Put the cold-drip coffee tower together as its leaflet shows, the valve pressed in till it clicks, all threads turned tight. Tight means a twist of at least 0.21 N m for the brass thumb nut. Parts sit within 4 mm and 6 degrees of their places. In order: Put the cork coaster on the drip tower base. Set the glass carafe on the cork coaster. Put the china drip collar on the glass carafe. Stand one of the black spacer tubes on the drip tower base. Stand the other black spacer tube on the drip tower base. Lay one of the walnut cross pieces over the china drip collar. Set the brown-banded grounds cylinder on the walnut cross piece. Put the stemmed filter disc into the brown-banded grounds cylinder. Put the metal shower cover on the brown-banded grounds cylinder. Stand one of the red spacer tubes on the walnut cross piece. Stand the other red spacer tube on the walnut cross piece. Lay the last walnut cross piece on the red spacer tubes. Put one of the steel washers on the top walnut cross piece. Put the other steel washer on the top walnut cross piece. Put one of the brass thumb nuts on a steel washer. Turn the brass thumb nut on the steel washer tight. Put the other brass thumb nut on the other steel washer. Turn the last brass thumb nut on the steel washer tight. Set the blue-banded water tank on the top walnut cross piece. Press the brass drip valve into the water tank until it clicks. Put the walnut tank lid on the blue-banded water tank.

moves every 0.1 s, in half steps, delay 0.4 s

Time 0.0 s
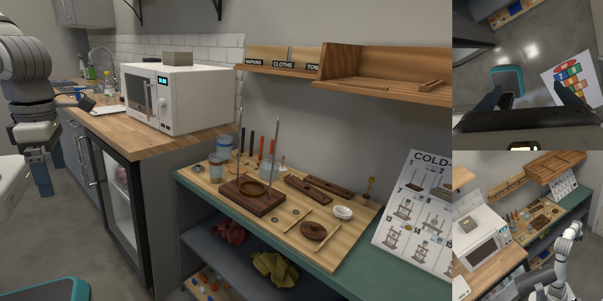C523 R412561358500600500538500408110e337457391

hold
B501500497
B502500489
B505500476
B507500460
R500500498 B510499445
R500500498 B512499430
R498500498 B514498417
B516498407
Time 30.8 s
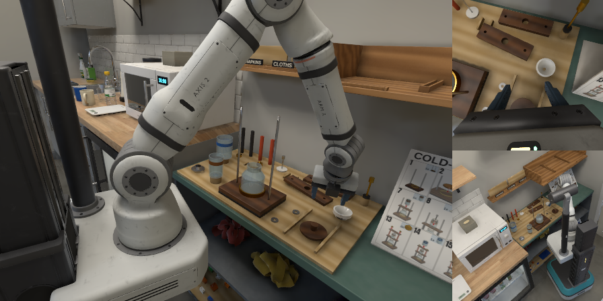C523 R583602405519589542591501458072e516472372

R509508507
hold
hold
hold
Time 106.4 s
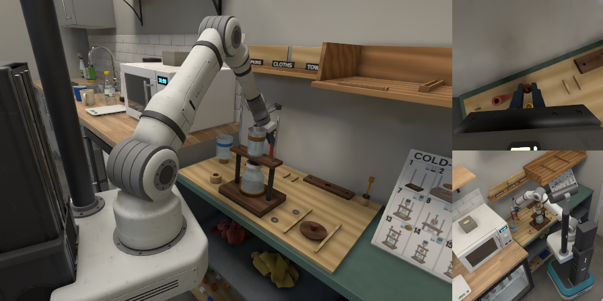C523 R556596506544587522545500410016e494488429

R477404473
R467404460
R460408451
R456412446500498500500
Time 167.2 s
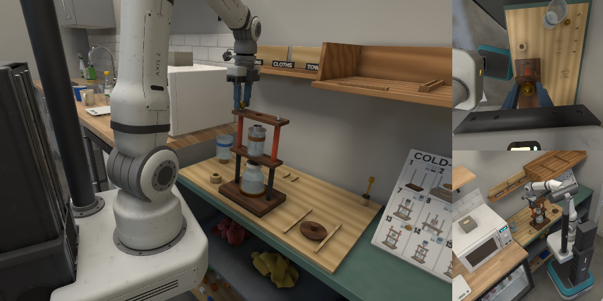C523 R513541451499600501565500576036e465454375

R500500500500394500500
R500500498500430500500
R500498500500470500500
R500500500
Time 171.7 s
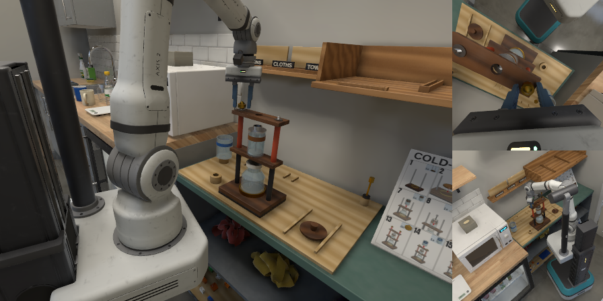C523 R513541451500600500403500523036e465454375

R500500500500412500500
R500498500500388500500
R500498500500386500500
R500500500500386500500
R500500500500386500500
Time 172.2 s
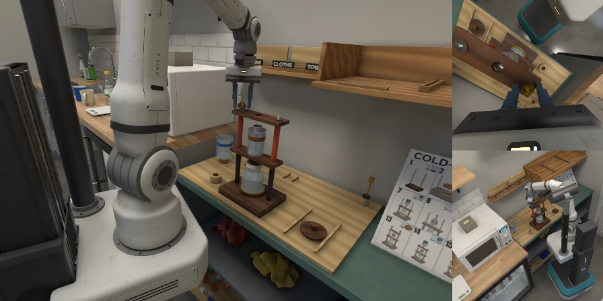C523 R513541451500600500400500505036e465454375

R500500500500386500500
R500500500500386500500
R498500500500384500500
R498500500500384500500
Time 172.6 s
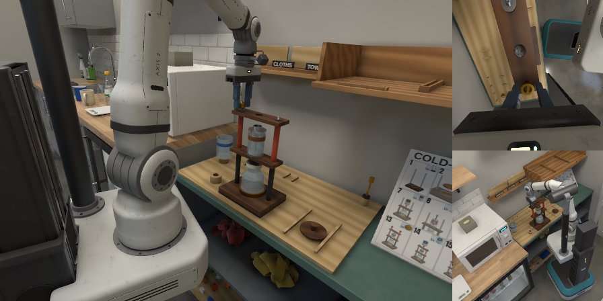C523 R513541451500600500433500426036e465454375

R500498500500386500500
R500500500500386498500
R500500500500386498500
R500500500500386500500
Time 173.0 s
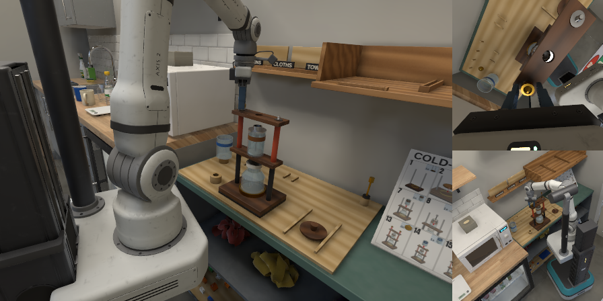C523 R513541451500600500497500400036e465454375

R500498500500386500500
R500500500500386500500
R500500500500386500500
R500500498500386500500
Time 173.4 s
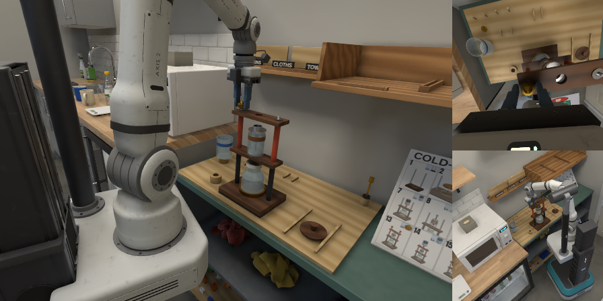C523 R513541451500600501569500427036e465454375

R500500500500384498500
R500500500500384498500
R500500500500386498500
R500500500500386500500
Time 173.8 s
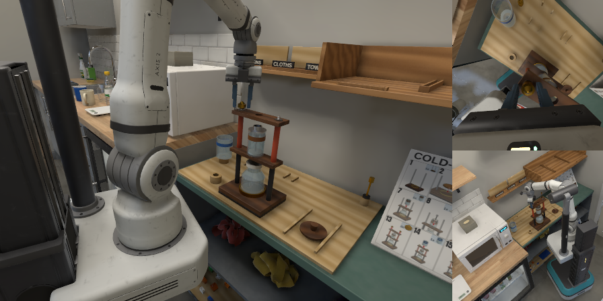C523 R513541451499600501600501497036e465454375

R500500500500386500500
R500498500500386500500
R500500500500386498500
R500500500500386498500
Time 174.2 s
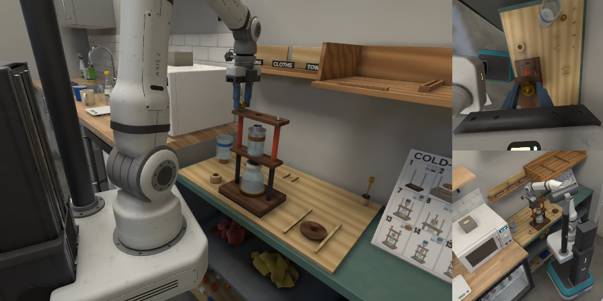C523 R513541451500600501564500576036e465454375

R498500500500386500500
R500498500500392500500
R502500500500428500500
hold
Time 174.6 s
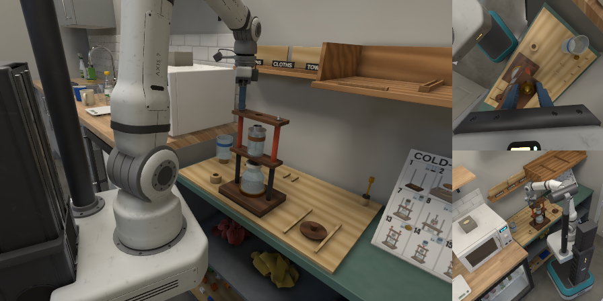C523 R513541451500600500501500600036e466454375

hold
R500498500500500500486
hold
hold
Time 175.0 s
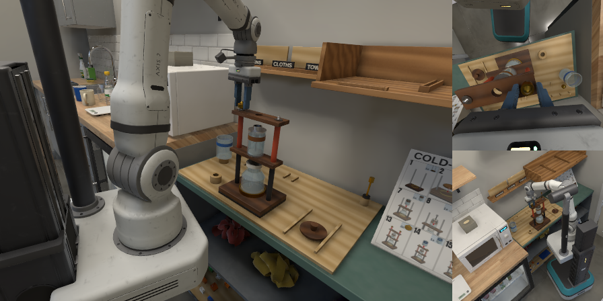C523 R513541451500600500443500582036e466454375

hold
hold
hold
R500500500500508500495
R500500500500544500500
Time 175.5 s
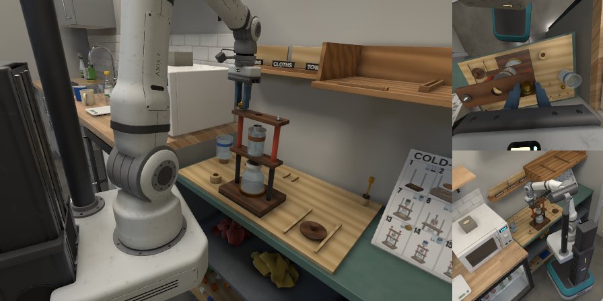C523 R513541451500600500443500582027e466454375

R500500500500586500500
R500500500500610500500
R500500500500614500500
R500500500500614500500
R500500500500614500500
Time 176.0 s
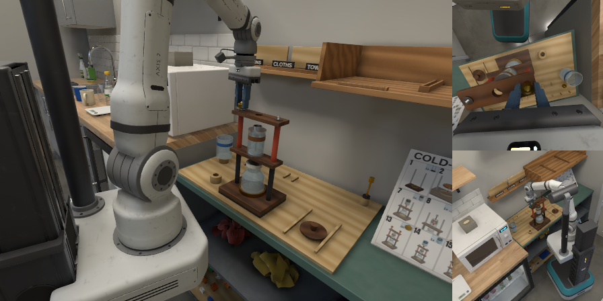C523 R513541451500600500459500591027e466454375

R500500500500614500500
R500500500500614500500
R500500500502614500500
R500500500502616500500
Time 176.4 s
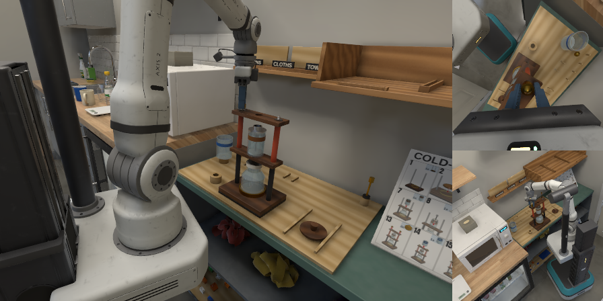C523 R513541451500600500527500596027e465454375

R500500500500616502500
R500500500500614502500
R500500500500614502500
R500500500500614500500
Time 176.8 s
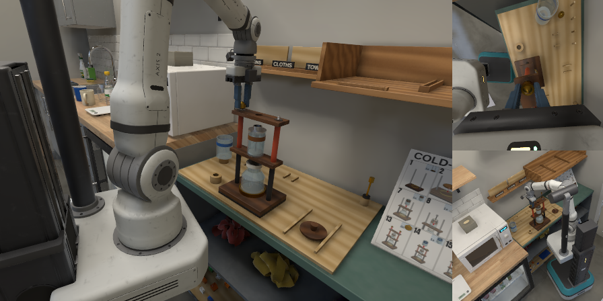C523 R513541451500600501592500540027e465454375

R500500500500614500500
R500500500500614500500
R500500500500616502500
R500500500500616502500
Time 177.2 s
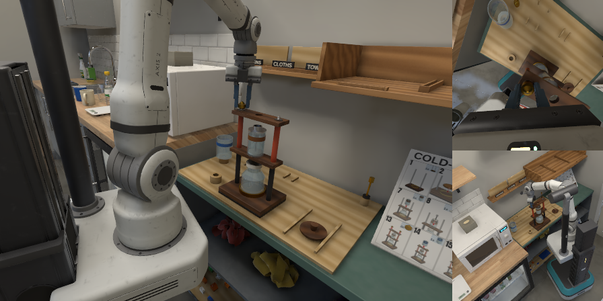C523 R513541451500600501596500472027e465454375

R500500500500614500500
R500500500500614500500
R500500500500614500500
R500500500502616500500
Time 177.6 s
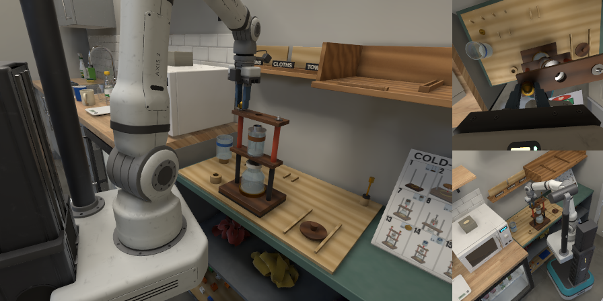C523 R513541451500600500547500412027e465454375

R500500500500614500500
R500500500500614500500
R500500500500614500500
R498500500502616500500
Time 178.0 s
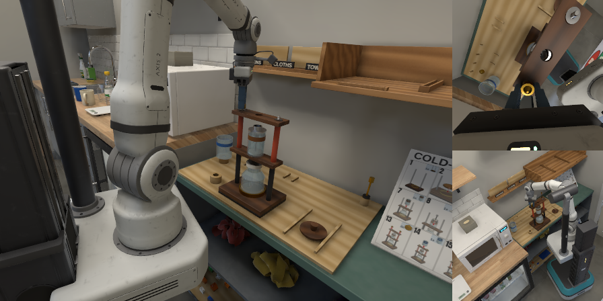C523 R513541451500600500471500404027e466454375

R498500500500614500500
R500500500500608500510
R500500500500570500500
R500500500500530500500
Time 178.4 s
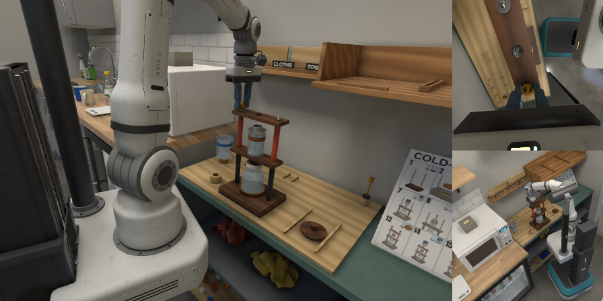C523 R513541450500600500411500454026e466454375

hold
hold
hold
R500500500500456500500
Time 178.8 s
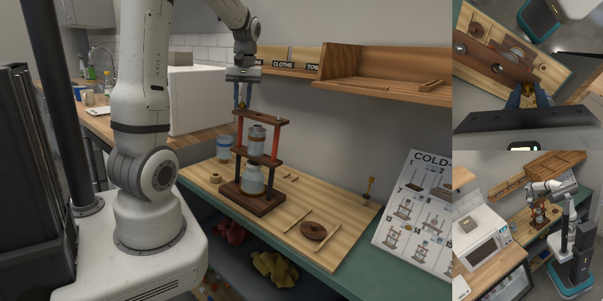C523 R513541450500600500402500521032e465454375

R500500500500412500500
R500500500500388500500
R500500500502386500500
R500500500502384500500
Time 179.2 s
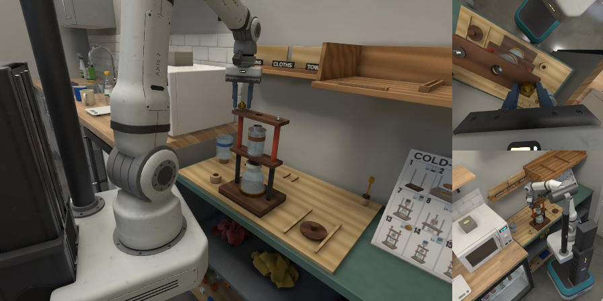C523 R513541450500600500401500514036e466454375

R500500500500384500500
R500500500500386498500
R500500500500386498500
R498498500500386500500
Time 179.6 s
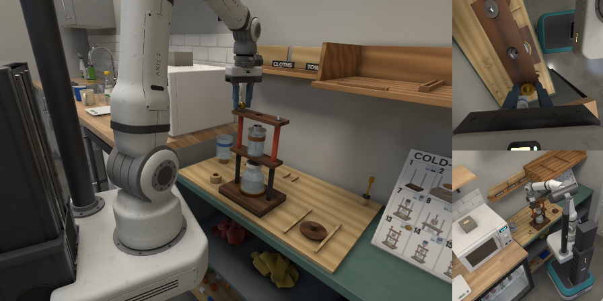C523 R513541451500600501420500440036e465454375

R498498500498386500500
R500500500500386500500
R500500500500386500500
R500500500500386500500
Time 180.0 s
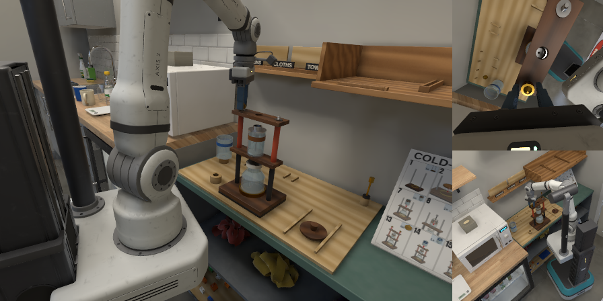C523 R513541450500600501487501401036e465454375

R500500500500386498500
R500500500500384498500
R500500498500384500500
R500500500500386500500
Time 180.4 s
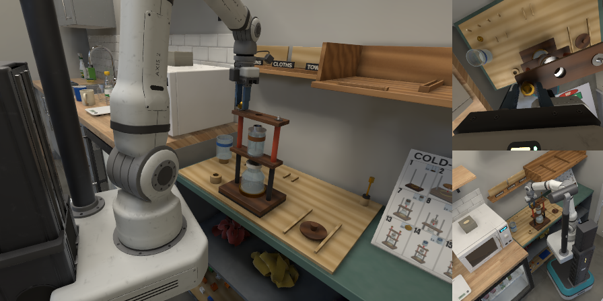C523 R513541451500600501561501421036e465454375

R500500500500386500500
R500498500500386498500
R500498500500386498500
R500500500500386498500
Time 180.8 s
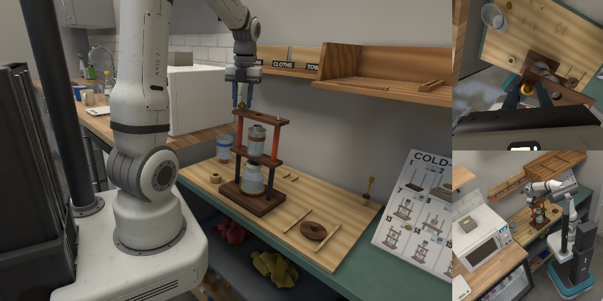C523 R513541450499600501598501479036e465454375

R500500500500386500500
R500500500500386500500
R500500500500386500500
R500500500500384498500
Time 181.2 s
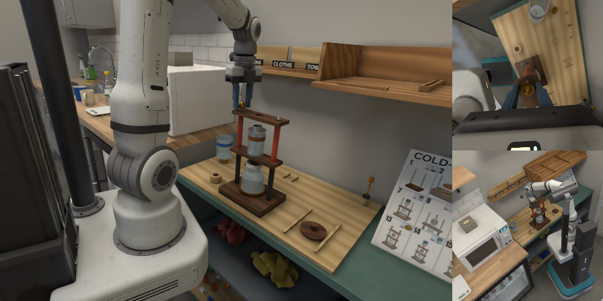C523 R513541451500600501584500554036e465454375

R500500500500384498500
R500500500500386500500
R500500500500394500500
R500500500500430500500
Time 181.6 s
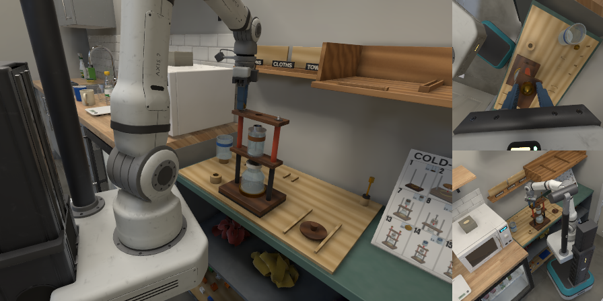C523 R513541451499600500521500598036e466454375

R500498500500470500500
hold
R500500500500500500486
hold
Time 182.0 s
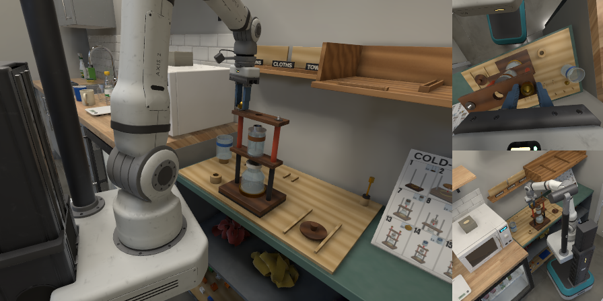C523 R513541451499600500448500585036e466454376

hold
hold
hold
hold
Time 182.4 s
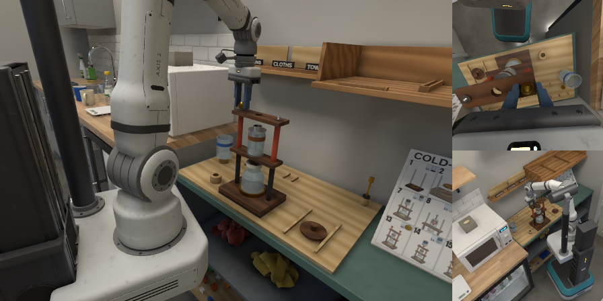C523 R513541451499600500443500582032e466454376

R500500500502508500500
R500500500502544500500
R500500500500586500500
R500500500500610500500
R500500500500614500500
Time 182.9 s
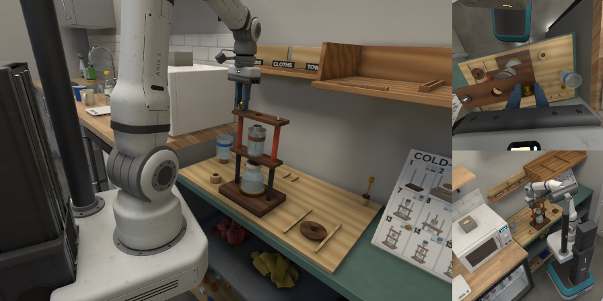C523 R513541450499600500443500582026e466454376

R500500500500614502500
R500500500500614502500
R500500500500614500500
R500500500500614500500
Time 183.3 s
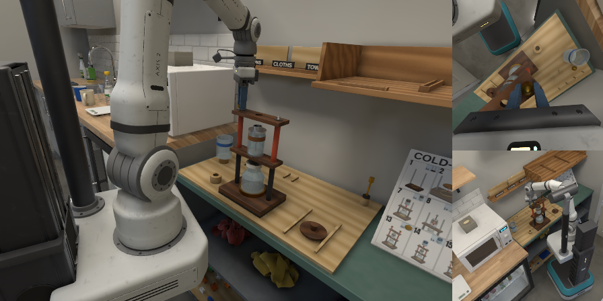C523 R513541451500600500498500600026e465454375

R500500500500614500500
R500500500500614502500
R500500500500614502500
R500500500500616502500
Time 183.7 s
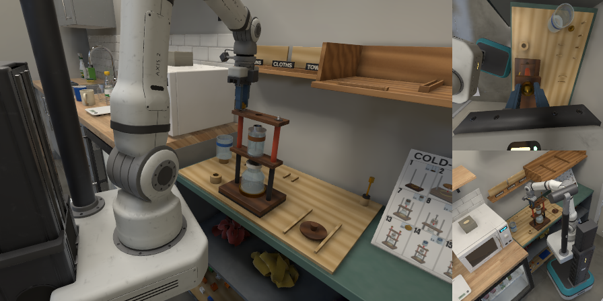C523 R513541451500600501569500572026e465454375

R500500500500616500500
R500500500500614500500
R498500500500614502500
R498500500500614502500
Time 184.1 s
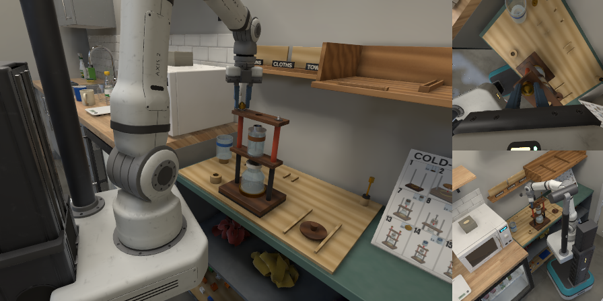C523 R513542451500600501600500502026e465454375

R498500500500616502500
R498500500500614500500
R498500500502614500500
R498500500502614500500
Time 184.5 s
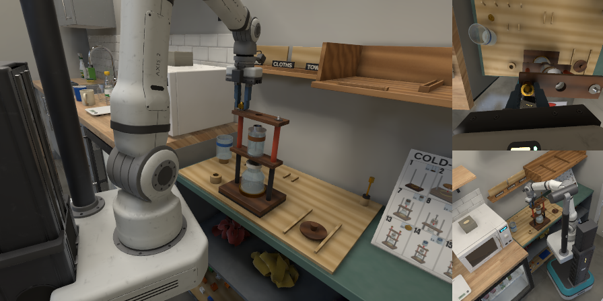C523 R513542451500600501571500430026e465454375

R498500500502616502500
R498500500500616502500
R498500500500614502500
R498500500500614500500
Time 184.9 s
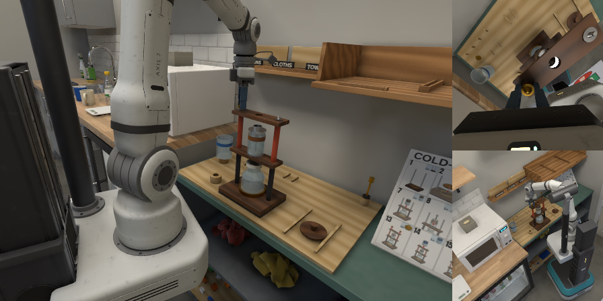C523 R513542451501600500490500400026e465454375

R498500500500614500500
R498500500500616500500
R498500500500614500500
R500500502500608500510
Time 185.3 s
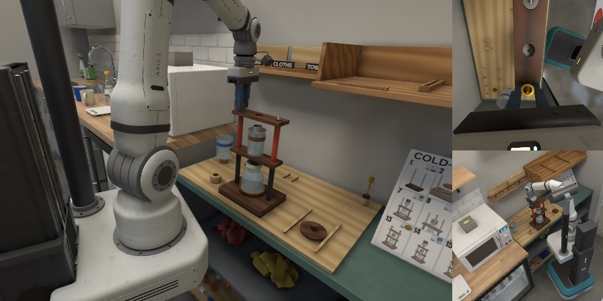C523 R513542450500600500422500437026e465454375

R500500502502570500500
R500500502502530500500
hold
hold
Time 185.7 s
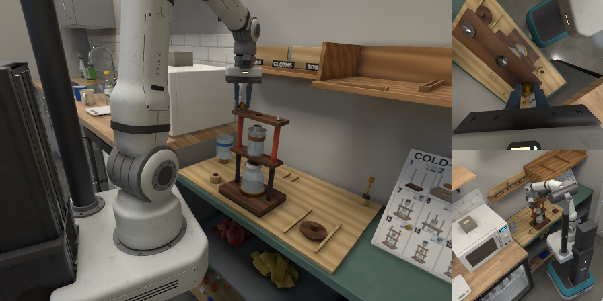C523 R513542450500600500401500510026e466454375

R500498498
hold
hold
hold
R500500500500456500500
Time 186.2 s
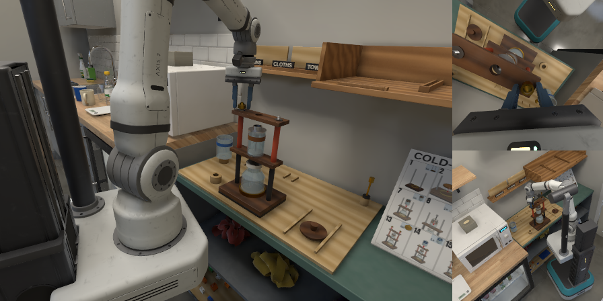C523 R513542451500600501403500523036e465454375

R500500500500412500500
R500500500500388500500
R500500500500386500500
R500500500500386500500
R500500500500386498500
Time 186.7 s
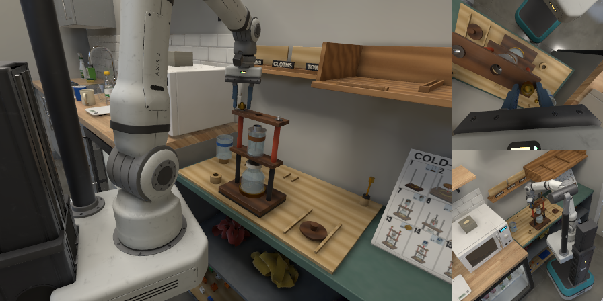C523 R513542451500600501400500505036e465454375

R500500500500386498500
R498498500500384500500
R500500500500384500500
R500500500500386500500
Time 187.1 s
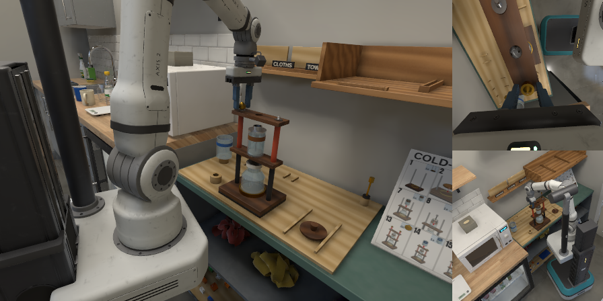C523 R513542451500600501420500440036e466454375

R500500500500386498500
R500498500500386498500
R500500500500386500500
R500500500500386500500
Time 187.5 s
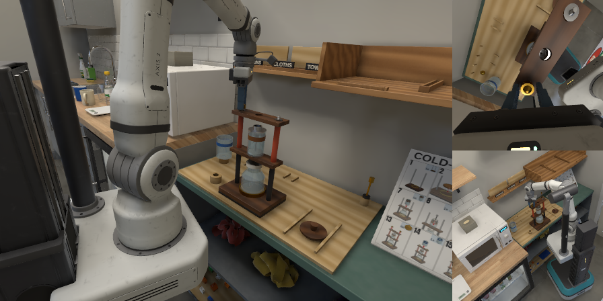C523 R513542451500600501487501401036e465454375

R500500500500386500500
R500500500500386498500
R500500500500386498500
R500500500500384498500
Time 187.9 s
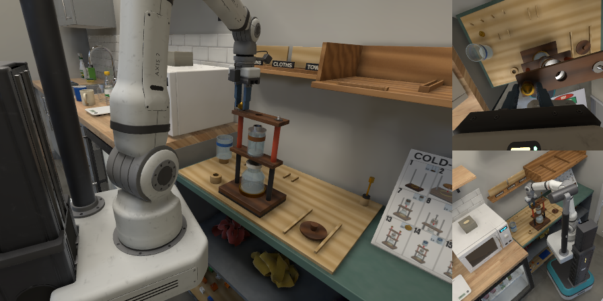C523 R513542451500600501568501427036e465454375

R500498500500384500500
R500500500500386500500
R500500500500386498500
R500500500500386498500
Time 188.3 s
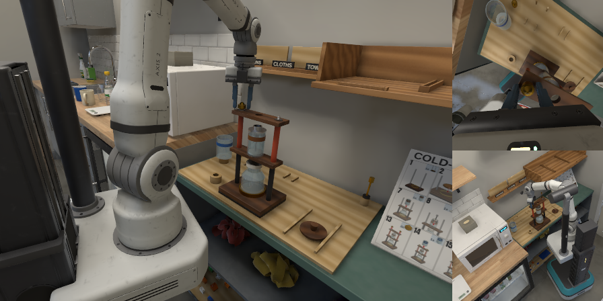C523 R513542451500600501600500498036e465454375

R498498498500386498500
R500500500500386500500
R500500500500386500500
R500500500500386500500
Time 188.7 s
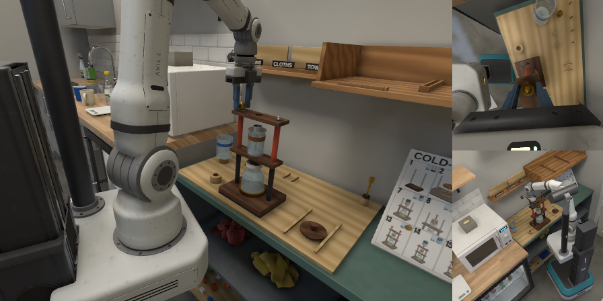C523 R513542451500600501572500570036e465454375

R500500500500384498500
R500500500500392498500
R500500500500430500500
R500498500500470500500
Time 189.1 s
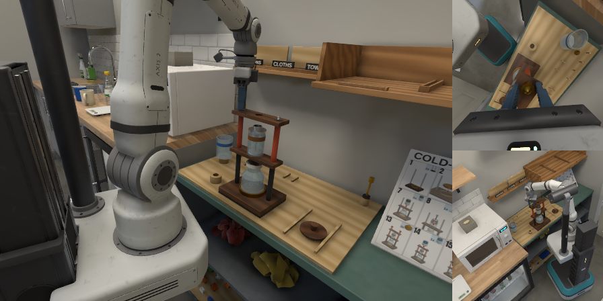C523 R513542451499600500501500600036e466454375

hold
R500500500500500500486
hold
hold
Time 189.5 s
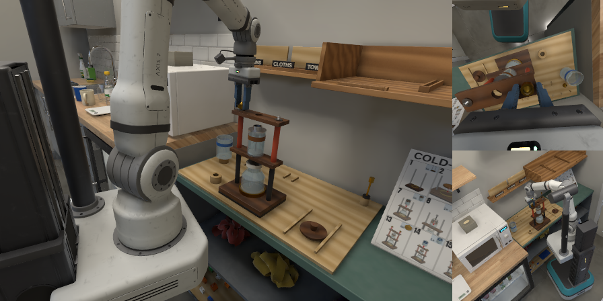C523 R513542451499600500444500583036e466454376

hold
hold
hold
R500498500500508500500
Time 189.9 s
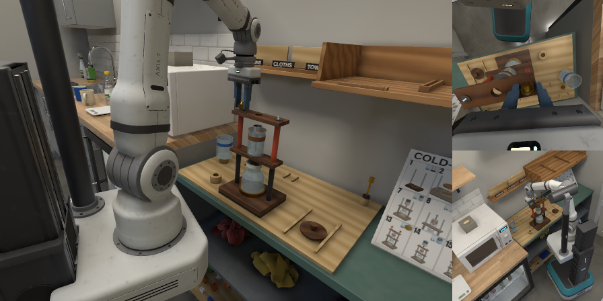C523 R513542451500600500443500582036e466454376

R500498500500544500500
R500498500500582500500
R500498500500606500500
R500498500500610500500
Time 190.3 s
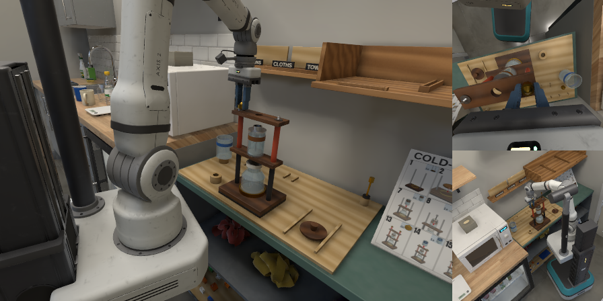C523 R513542451500600500443500582026e466454376

R500498500500610500500
R500498500500610500500
R500498500500612500500
R500498500500612500500
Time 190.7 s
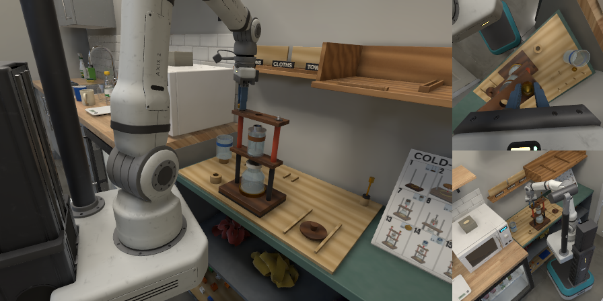C523 R513542451500600500496500600026e466454376

R500498500500612500500
R500498500500610500500
R500498500502610500500
R500498500502612500500
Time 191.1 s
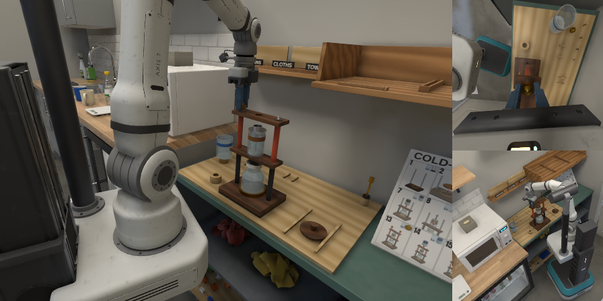C523 R513542451500600500566500575026e466454375

R500498500500612502500
R500498500500612502500
R500498500500610502500
R500498500500610500500
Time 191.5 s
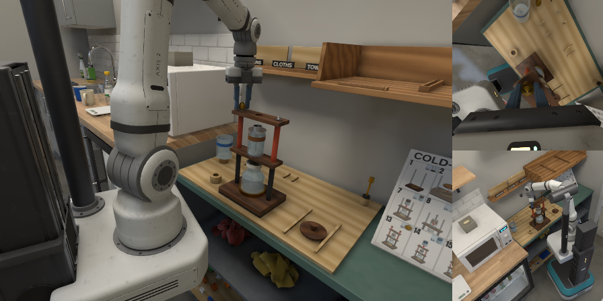C523 R513542451500600501600500508026e465454375

R500498500500610500500
R500498500500612500500
R500498500500612500500
R500498500500612500500
